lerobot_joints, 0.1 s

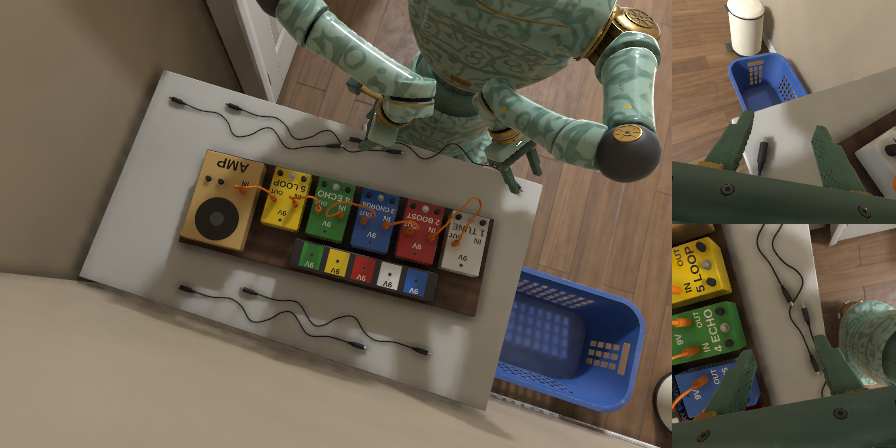R joints 132 27 -100 110 151 -125 24, 463 -137 985, 6 -28 -96, -98 -17 -1, 58. L joints 133 10 -126 140 137 -129 52, 378 220 887, 36 71 -61, 90 -44 2, 58. Torso joints 195. Base. Camera 822 -42 1944, -16 -7 -98, -43 90 0
{"right_j1.pos": 132.2, "right_j2.pos": 26.9, "right_j3.pos": -99.6, "right_j4.pos": 110.4, "right_j5.pos": 151.4, "right_j6.pos": -125.2, "right_j7.pos": 24.1, "right_grip.pos": 53, "left_j1.pos": 132.7, "left_j2.pos": 10.4, "left_j3.pos": -125.6, "left_j4.pos": 140.4, "left_j5.pos": 136.7, "left_j6.pos": -128.8, "left_j7.pos": 52.2, "left_grip.pos": 53, "t1.pos": 194.6, "forward.pos": 0.0, "left.pos": 0.0, "turn_left.pos": 0.0}

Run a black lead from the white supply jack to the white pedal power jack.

{"right_j1.pos": 132.4, "right_j2.pos": 27.2, "right_j3.pos": -100.1, "right_j4.pos": 112.9, "right_j5.pos": 151.2, "right_j6.pos": -124.4, "right_j7.pos": 25.6, "right_grip.pos": 53, "left_j1.pos": 125.6, "left_j2.pos": 2.3, "left_j3.pos": -132.1, "left_j4.pos": 137.6, "left_j5.pos": 131.6, "left_j6.pos": -126.6, "left_j7.pos": 59.4, "left_grip.pos": 53, "t1.pos": 194.0, "forward.pos": -0.1, "left.pos": 0.0, "turn_left.pos": 0.0}
